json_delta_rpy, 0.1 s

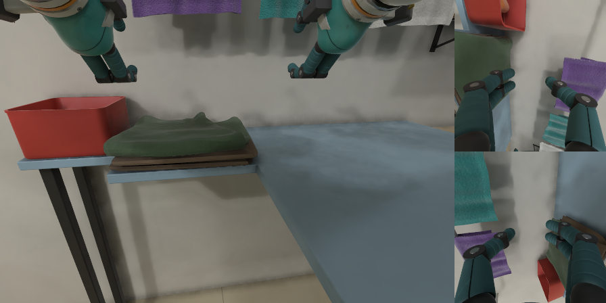R 575 -199 1005, 96 -2 -28, -28 0 -96, 50, tips 0 -34 145, 12 33 146, -12 33 147. L 571 94 1002, 96 -1 -27, 27 2 96, 50, tips 0 34 145, 12 -33 147, -12 -33 147. Base. Head -8 23. Camera 192 -14 980, 91 -14 -39, -15 -99 0

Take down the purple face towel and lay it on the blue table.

{"right": {"position": {"x": 7.9, "y": 9.1, "z": 0.9}, "rotation": {"roll": 0.2, "pitch": -2.4, "yaw": -0.3}}, "left": {"position": {"x": 8.1, "y": -1.2, "z": 0.6}, "rotation": {"roll": 0.1, "pitch": -2.5, "yaw": -0.2}, "grip": 0.40}}
